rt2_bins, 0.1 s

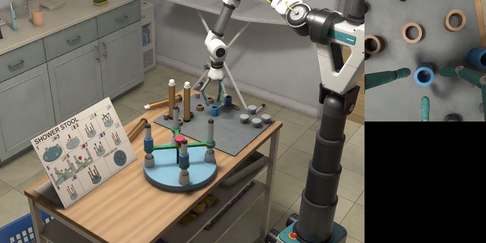R 83 -604 75, 0 0 -100, -82 57 0, 59, tips 0 -37 199, 31 18 200, -31 18 200. Base. Camera 1709 919 1383, -57 -62 -54, -74 68 0

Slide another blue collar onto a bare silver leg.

0 128 128 121 128 128 128 169 128 128 128 128 128 128 128 128 128 128 128 128
